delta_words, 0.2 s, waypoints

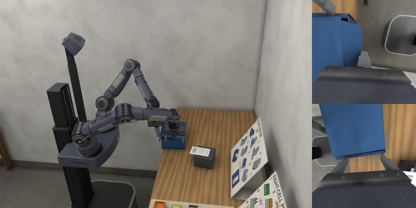R 63 1045 1526, 3 96 26, 98 2 -18, 99. L -45 1078 1647, 10 98 -16, -98 12 15, 0. Base. Camera 1127, -3 45 89, 100 6 0

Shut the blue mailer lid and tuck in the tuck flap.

R left 2 down 15 near 1 tipnear 2 tipright 1 open 1 L right 18 up 32 near 3 tipleft 1 B500500500
